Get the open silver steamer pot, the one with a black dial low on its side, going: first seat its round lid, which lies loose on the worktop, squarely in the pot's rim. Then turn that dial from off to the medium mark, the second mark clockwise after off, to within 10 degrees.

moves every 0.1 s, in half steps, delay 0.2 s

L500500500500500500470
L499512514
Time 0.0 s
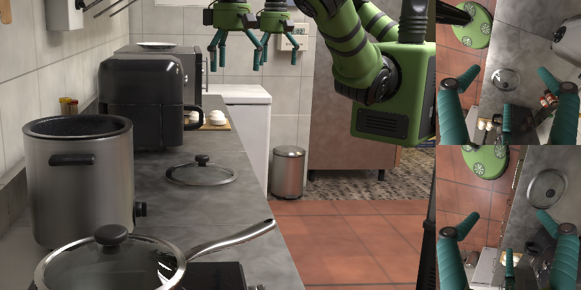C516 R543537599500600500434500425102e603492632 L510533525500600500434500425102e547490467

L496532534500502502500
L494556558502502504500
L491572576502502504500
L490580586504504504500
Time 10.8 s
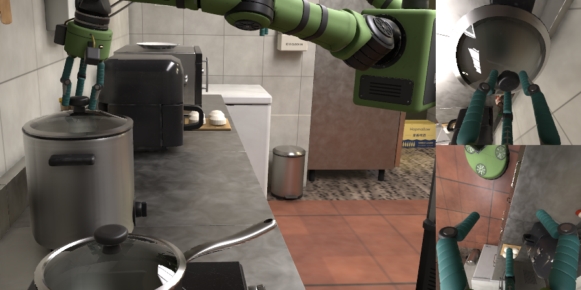C516 R543517599500600500434500425102e603472632 L435544485477597508433490427056e517497483

L506484498
L514452499500500502500
L526430506498502506500
L537428520495506514500e540504435
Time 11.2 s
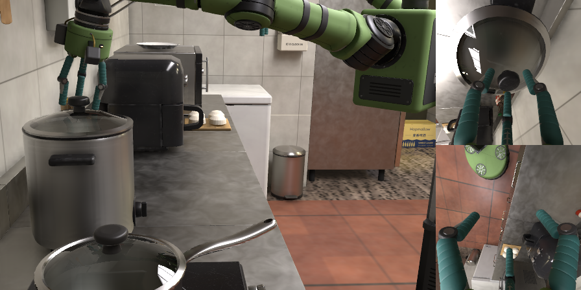C516 R542517599500600500434500425102e603472632 L435542485477597508433490427058e518496481

L544434531495510520500e541530425
L545454545494512526500e537564426
L548482557492512530500
L553512572492510530500
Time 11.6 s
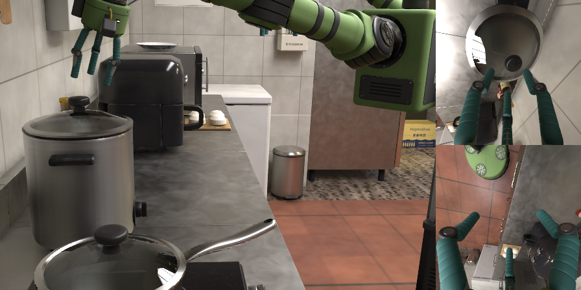C516 R543517599500600500434500425102e603472632 L443529490466594507431480430058e525499469

L557538582492510534500
L559560584494508534500
L561582576494508536500
L562594564494506536500
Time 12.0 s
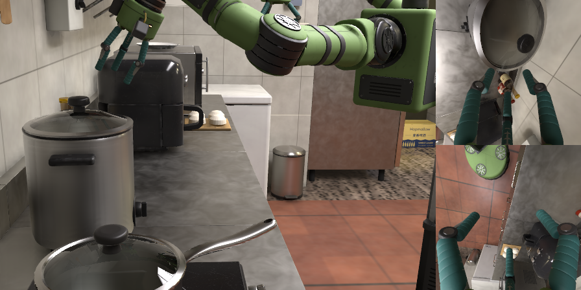C516 R543517599500600500434500425102e603472632 L453534504448585504433462436058e529521463

L561604548493504540500
L560608532493502542500e587626490
L556610508491500542500
L551608483491498544500
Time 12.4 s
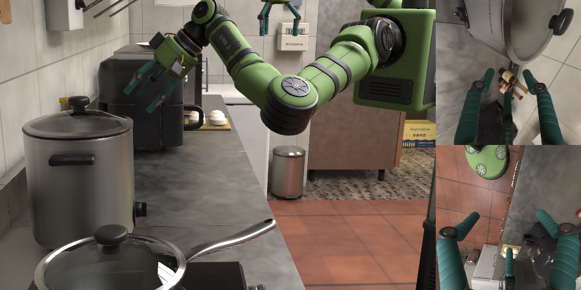C516 R543517599500600500434500425102e603472632 L463552513428570502443444439058e539547462

L543606459491494544500
L538604442489492543500
L529602432489490539500
L521604427490490537500
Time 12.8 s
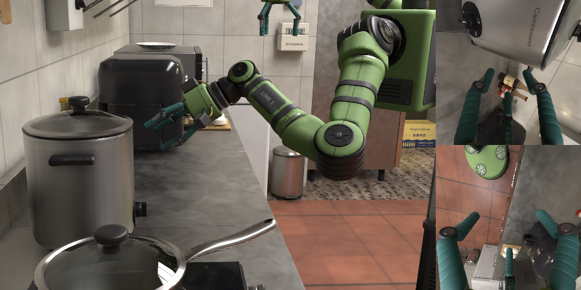C516 R543517599500600500434500425102e603472632 L472571508412548497463428442058e566565460

L512608433490490535500
L508608440488492531500e603558577
L505598458490494525500e572554587
L502578472493494518500
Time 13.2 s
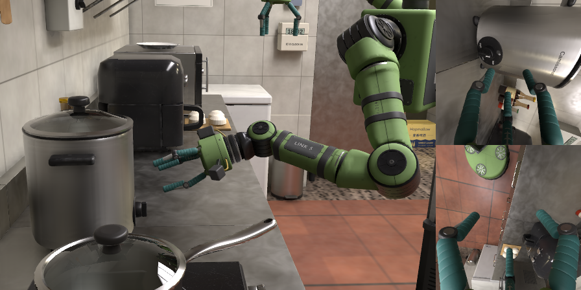C516 R543517599500600500434500425102e603472632 L475591495405527488483418445058e591575469

L501548486
L500520494498498504500
hold
hold
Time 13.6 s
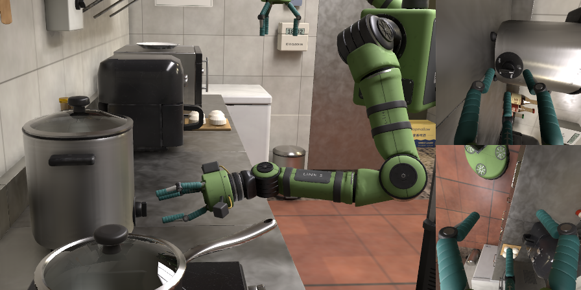C516 R543517599500600500434500425102e603472632 L475601492403519485491415447058e597581480

hold
hold
L478504497
L458508491
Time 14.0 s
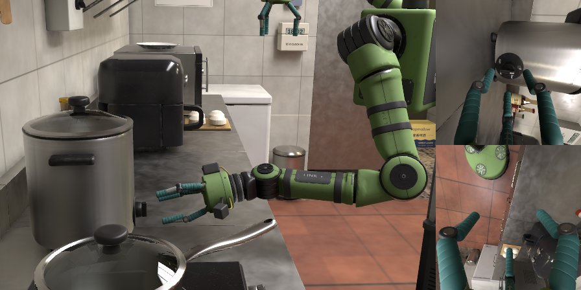C516 R543517599500600500434500425102e603472632 L475601491403519485491415447058e597581480

L447510490
L454510491
L468506496
L480502497500500500460
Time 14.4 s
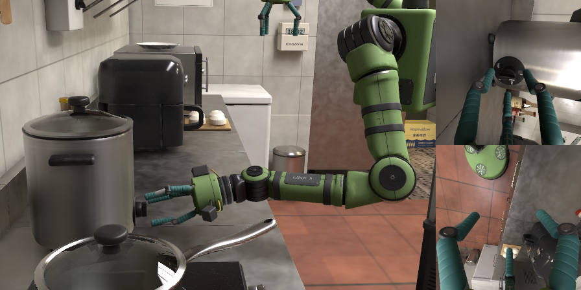C516 R543517599500600500434500425102e603472632 L467603490403519485491415448058e590582481

L492502499500500500460
R502500500 L496500500500500500460
L500500500498500500463
hold
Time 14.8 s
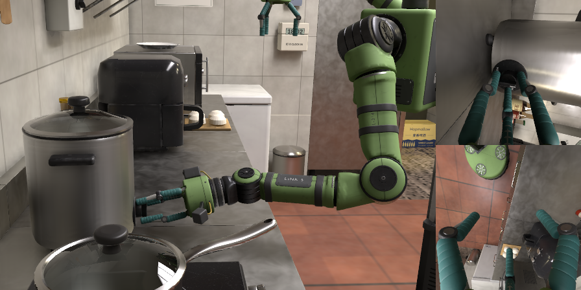C516 R543517599500600500434500425102e603472632 L465603490403519485492415447032e587583481

hold
L500500500494502500500
L500500500456510493500
L500500500415518486500
